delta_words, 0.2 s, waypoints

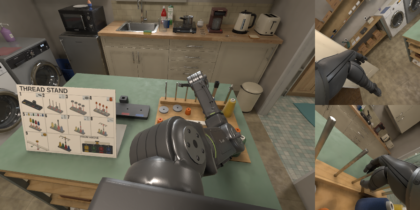R 227 521 675, 16 98 12, 37 -17 91, 22, tips 13 22 104, 20 57 105, 5 57 105, -9 33 56, -18 33 50. L -417 147 -172, 0 100 0, 99 0 -17, 81, tips 13 10 103, 18 -89 104, 3 -90 105, -11 -90 102, -24 -88 86. Base. Head -80 42. Camera 615, 0 67 74, 100 0 0

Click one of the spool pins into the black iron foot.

R down 1 tipaway 0 close 1t500501500i500499500m500500500r500500500l501500501 L right 0 B500500500
